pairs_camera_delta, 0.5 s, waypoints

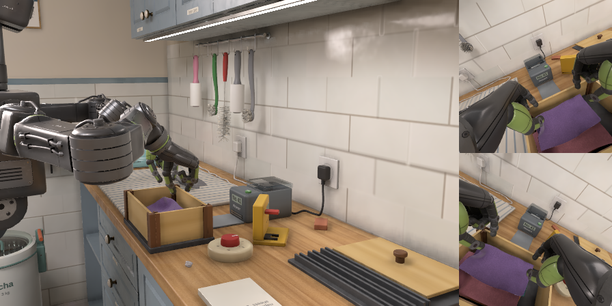R -123 88 1131, -4 92 38, 90 -13 42, 12, tips 15 28 124, 15 65 126, 6 44 74, -10 40 66, -21 39 59. L -175 66 1239, 20 98 -8, -90 15 -41, 11, tips 15 -29 124, 15 -65 125, 6 -44 74, -10 -40 66, -22 -39 59. Base. Camera 406, -1 -99 -17

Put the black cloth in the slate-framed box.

R: position x=+2 y=-21 z=-1 rotation rx=+0.2 ry=-0.1 rz=+0.9 grip=+1 thumb thumb_x=+0 thumb_y=+0 thumb_z=+0 index index_x=-1 index_y=+0 index_z=+0 middle middle_x=+0 middle_y=+0 middle_z=+0 ring ring_x=+0 ring_y=+0 ring_z=+0 little little_x=+0 little_y=+0 little_z=+0 | L: position x=+1 y=-20 z=+1 rotation rx=+0.2 ry=-0.2 rz=+1.1 grip=+1 thumb thumb_x=+0 thumb_y=+0 thumb_z=+0 index index_x=+0 index_y=+0 index_z=+0 middle middle_x=+0 middle_y=+0 middle_z=+0 ring ring_x=+0 ring_y=+0 ring_z=+0 little little_x=+1 little_y=+0 little_z=-1 | base forward=+0 left=+0 turn_left=+0.0
